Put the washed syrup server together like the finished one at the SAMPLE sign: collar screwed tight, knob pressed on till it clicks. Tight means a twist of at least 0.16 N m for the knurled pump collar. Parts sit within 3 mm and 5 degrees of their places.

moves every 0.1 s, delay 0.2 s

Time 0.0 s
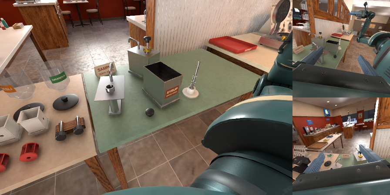C542 R531491349428506569568493573110e591559325 L439538281573507568568509427110e401601208 E465541

hold
B500499500
B500497500
B500494500
B501491500
B501488500
B501485500
B501483500
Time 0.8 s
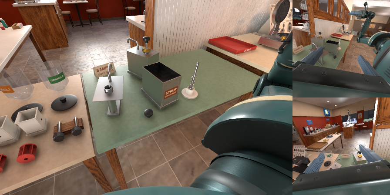C542 R531491349428506569568493573110e591559325 L439538281573507568568509427110e401601209 E465541

B501480500
B502477500
B502475500
B502473500
B502471500
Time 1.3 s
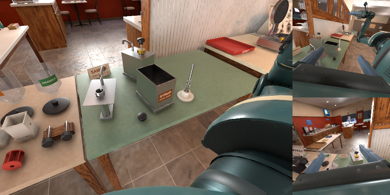C542 R531491349428506569568493573110e591559325 L439538281573507568568509427110e401601209 E465541

B502469500
B502468500
B502466500
B502464500
B502463500
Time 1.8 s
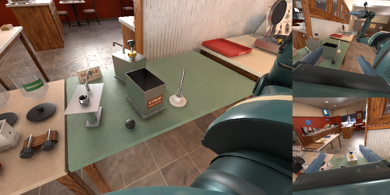C542 R531491349428506569568493573110e591559325 L439538281573507568568509427110e401601209 E465541

B503462500
B503462500
B503462500
B502461500
B502461500
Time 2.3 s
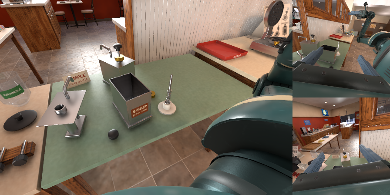C542 R531491349428506569568493573110e591559325 L439538281573507568568509427110e401601208 E465541

B503462500
B503462500
B502463500
B502463500
B502465500
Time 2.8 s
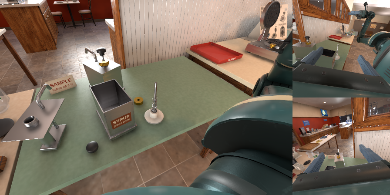C542 R531491349428506569568493573110e591559325 L439538281573507568568509427110e401601208 E465541

B503466500
B503467499
B502469499
B501472500
B502473501
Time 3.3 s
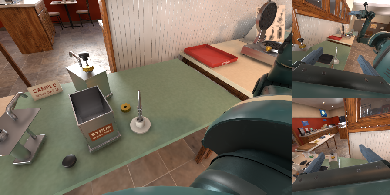C542 R531491349428506569568493573110e591559325 L439538281573507568568509427110e401601208 E465541

B502476500
B501478500
B501480500
B501483500
B501486500
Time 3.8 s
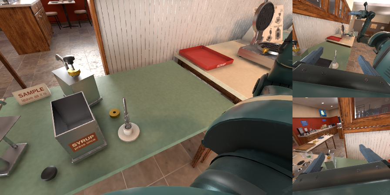C542 R531491349428506569568493573110e591559325 L439538281573507568568509427110e401601208 E465541

B501489500
B501492500
B500494500
hold
hold
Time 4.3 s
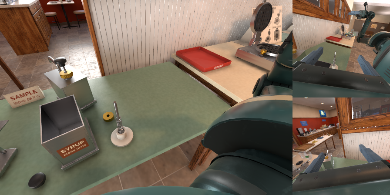C542 R531491349428506569568493573110e591559325 L439538281573507568568509427110e401601208 E465541

hold
hold
hold
E504499
E523493
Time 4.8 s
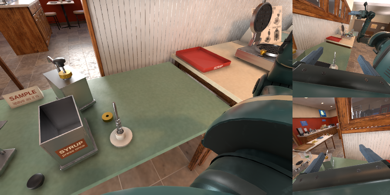C542 R531491349428506569568493573110e591559325 L439538281573507568568509427110e401601208 E465541

E553483
E586472
E612464
E623460
E618462
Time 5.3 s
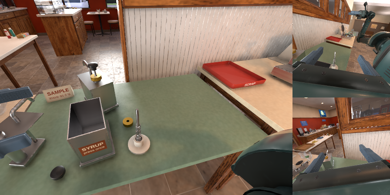C536 R566493332453506588588493548110e616561291 L458540296590507543542509410110e400604239 E483535

E596469
E562480
hold
hold
hold
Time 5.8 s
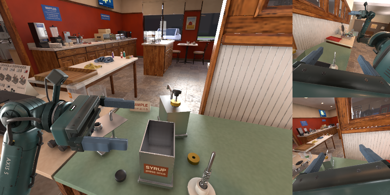C527 R606497290497506600600493503110e632565231 L493544307600507497497509400110e415607282 E510527

hold
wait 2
L500500506499497501500
L500499512498493502495
L501498518497489503500
L501498522497486504493
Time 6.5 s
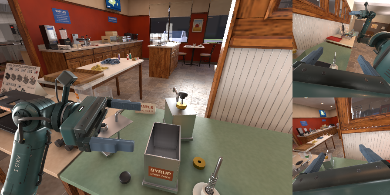C527 R607497288499506600600493501110e632565228 L495544308600507497496508400110e416607284 E511526

L501499525496484505500
L501499526496483506497
L500499527496483506500e497486514
L499499527496483505497
L499499527496483505500
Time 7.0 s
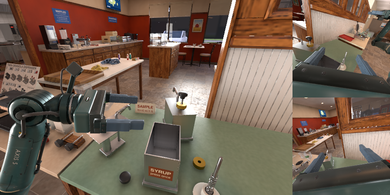C527 R607497288499506600600493501110e632565228 L496543320596516522522502402099e412600290 E511526

L499499527496483506496
L499499526496483506500
L498499526496483505497
L498498526496483505500
L498498526496483505497
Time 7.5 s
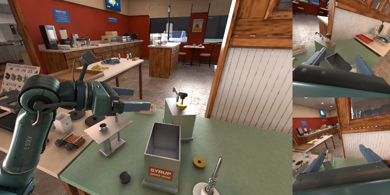C527 R607497288500506600600493501110e632565228 L495542335582528550552499415092e412592298 E511526

L498499525496483505500
L498499525496483505496
L497498525496483505500
L497499524496484506497
L496500522496484506500e511479513
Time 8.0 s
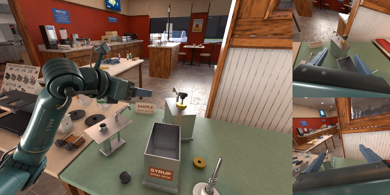C527 R607497288500506600600493501110e632565228 L494541349559539570577498436082e418581308 E511526

L494501520496483505497e505476511
L491503516496483504500e501475509
L489506513495483503500e500477507
L487508510495483501500e498482504
L485510507494483499497e496485502
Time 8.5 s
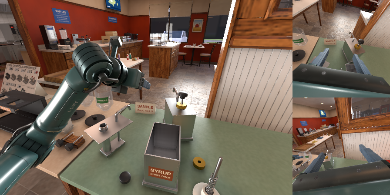C527 R607497288500506600600493501110e632565228 L491541361531550581593502463076e422569315 E511526

L483513504494483498500e494488501
L482516501494483498500e493490500
L481516499494484498500e493491499
L480516499494484498496e493492499
L480517498494483498500e493492499
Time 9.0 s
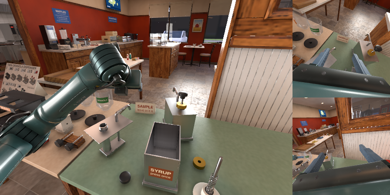C527 R607497288499506600600493501110e632565228 L482549364503559581600498498073e418560316 E511526

L480517498493483498500e493488499
L481516497494483498500e489481498
L481517497494483498497e487479497
L480516497494483498500e487477496
L480516497493483497500e490480497
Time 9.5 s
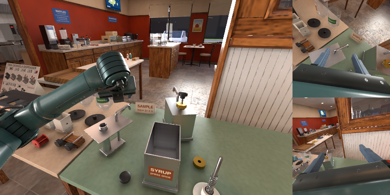C527 R607497288499506600600493501110e632564228 L472557363483567572596495527069e414555315 E511526

L481517497493483497500e493484496
L481517496494484498497e495488497
L481515496494483498500e495487497
L482516496494483498500e495489497
L485515497495485498500e497493498
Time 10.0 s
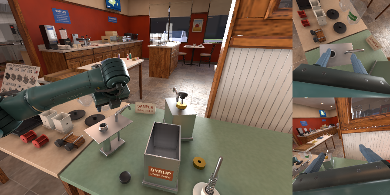C527 R607497288499506600600493501110e632565228 L461566362465576555582496557063e409545313 E511526

L487512497495488498500e497496498
L490509497496491498500e497497498
L493506498498494499497
L497502500499497500500
Le501494500
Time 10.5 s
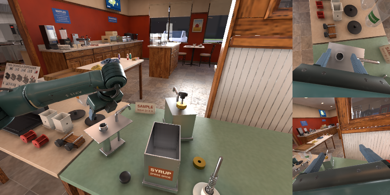C527 R607497288499506600600493501110e632565228 L453574360457582537564499576063e407541312 E511526

hold
L500500500e499495499
Le499496499
hold
hold
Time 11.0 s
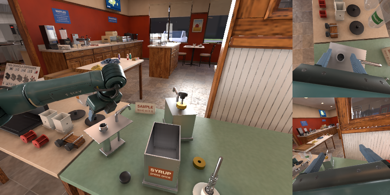C527 R607497288499506600600493501110e632565228 L452575360456582535562500578060e407539311 E511526

L503508501e500498500
L505517502500501500492e502498501
L504523501e501496500
L501524500500501500493e501498500
L500521500e500501500
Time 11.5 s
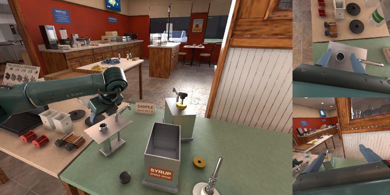C527 R607497288499506600600493501110e632565228 L453578360456582536563500578055e408538311 E511526

L500518500e501504501
L500510500e501505501
L500503500
hold
L500500500500499500460
